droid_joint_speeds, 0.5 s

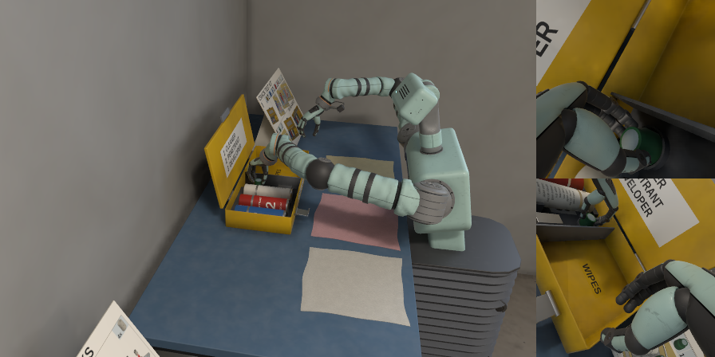R joints 64 105 -37 117 120 -67 31, 495 -331 153, 0 0 -100, 91 41 0, 29, tips 13 18 104, 18 60 105, 4 60 105. L joints 111 18 -87 57 93 -63 63, 653 -111 45, 0 1 -100, -91 42 0, 23, tips 12 -18 105, 18 -53 106, 3 -53 106. Torso joints 157. Base. Camera 332 1446 946, 16 -86 -49, -98 -19 2

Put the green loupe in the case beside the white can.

[0.00, 0.00, 0.00, 0.00, 0.00, 0.00, 0.00, 0.64, 0.000, 0.000, 0.000, 0.000, 0.000, 0.000, 0.000, 0.000, 0.000, 0.00, 0.00, 0.00, 0.01, 0.00, 0.00, 0.00, 0.51, 0.001, 0.014, 0.000, 0.000, -0.023, 0.001, 0.000, -0.022, 0.000, 0.000, 0.000, 0.000, 0.000]
